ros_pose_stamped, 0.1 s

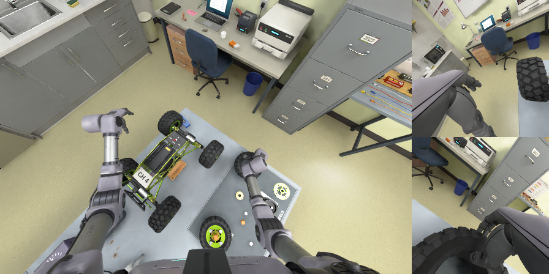R 424 -350 830, 1 0 -100, 76 -65 0, 39, tips 14 20 124, 23 73 125, 5 75 124, -11 40 62, -27 38 56. L 593 424 1073, 0 0 -100, -100 0 0, 96, tips 15 12 123, 26 -105 124, 5 -106 125, -16 -106 122, -40 -102 103. Base. Camera 216 -2 1773, 36 -1 -93, -4 -100 0
right_pose: {position: {x: 0.4240, y: -0.3498, z: 0.8299}, orientation: {x: 0.907, y: 0.421, z: 0.002, w: 0.001}}
right_gripper: {position: 0.0388}
right_thumb: {thumb_x: 0.0144, thumb_y: 0.0199, thumb_z: 0.1242}
right_index: {index_x: 0.0228, index_y: 0.0728, index_z: 0.1252}
right_middle: {middle_x: 0.0050, middle_y: 0.0745, middle_z: 0.1242}
right_ring: {ring_x: -0.0114, ring_y: 0.0400, ring_z: 0.0615}
right_little: {little_x: -0.0271, little_y: 0.0376, little_z: 0.0561}
left_pose: {position: {x: 0.5926, y: 0.4242, z: 1.0729}, orientation: {x: 0.707, y: -0.707, z: 0.000, w: 0.000}}
left_gripper: {position: 0.0960}
left_thumb: {thumb_x: 0.0150, thumb_y: 0.0120, thumb_z: 0.1231}
left_index: {index_x: 0.0259, index_y: -0.1054, index_z: 0.1244}
left_middle: {middle_x: 0.0050, middle_y: -0.1062, middle_z: 0.1253}
left_ring: {ring_x: -0.0161, ring_y: -0.1063, ring_z: 0.1217}
left_little: {little_x: -0.0397, little_y: -0.1020, little_z: 0.1032}
base: {forward: 0.0000, left: 0.0000, turn_left: 0.000}

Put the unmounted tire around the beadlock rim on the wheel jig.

right_pose: {position: {x: 0.3935, y: -0.3613, z: 0.8590}, orientation: {x: 0.910, y: 0.415, z: 0.002, w: 0.001}}
right_gripper: {position: 0.0237}
right_thumb: {thumb_x: 0.0202, thumb_y: 0.0652, thumb_z: 0.1050}
right_index: {index_x: 0.0209, index_y: 0.0483, index_z: 0.1175}
right_middle: {middle_x: 0.0050, middle_y: 0.0529, middle_z: 0.1164}
right_ring: {ring_x: -0.0114, ring_y: 0.0400, ring_z: 0.0599}
right_little: {little_x: -0.0271, little_y: 0.0375, little_z: 0.0542}
left_pose: {position: {x: 0.5925, y: 0.4240, z: 1.0728}, orientation: {x: 0.707, y: -0.707, z: 0.000, w: 0.000}}
